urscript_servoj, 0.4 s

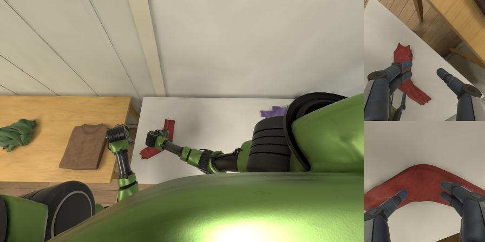R joints -50 5 80 -40 -89 -83, 393 42 51, 0 0 -100, -71 71 0, 65, tips 0 -42 145, 12 40 146, -12 40 146. L joints 2 -15 122 -12 -69 -162, 427 254 181, 0 0 -100, 94 33 0, 48, tips 0 33 146, 12 -32 147, -12 -32 147. Torso joints 771. Base. Camera 92 -15 955, 42 -12 -90, -26 -97 0
servoj([-0.8721, 0.0868, 1.3970, -0.6944, -1.5613, -1.4498]) # right
rq_move(124) # right
set_thumb([0.000, -0.042, 0.145]) # right
set_index([0.012, 0.040, 0.146]) # right
set_middle([-0.012, 0.040, 0.146]) # right
servoj([0.0343, -0.2566, 2.1262, -0.2045, -1.2026, -2.8346]) # left
rq_move(157) # left
set_thumb([0.000, 0.033, 0.146]) # left
set_index([0.012, -0.032, 0.147]) # left
set_middle([-0.012, -0.032, 0.147]) # left
set_torso([0.771])
set_base([0.000, 0.000, 0.0000])

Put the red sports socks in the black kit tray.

servoj([-0.8677, 0.1075, 1.3024, -0.6963, -1.5023, -1.4053]) # right
set_index([0.012, 0.041, 0.146]) # right
set_thumb([0.000, 0.034, 0.146]) # left
